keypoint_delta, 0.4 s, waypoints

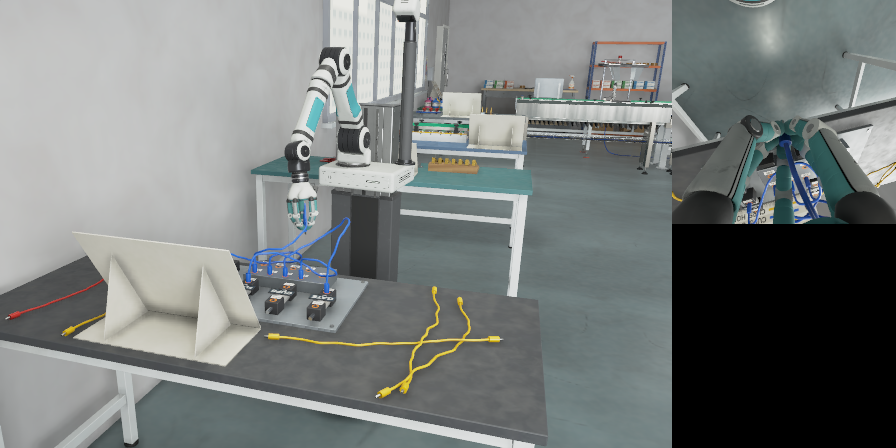R -102 561 1852, 10 97 -20, 15 -22 -96, 9, tips 0 -12 145, 11 -4 147, 7 10 147, -8 10 146, -11 -4 146. Base. Camera 1499, 0 29 96, 100 -1 0

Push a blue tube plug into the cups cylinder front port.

R489450484496503524463504504t500523483i465510470m480471472r521473474l529510476
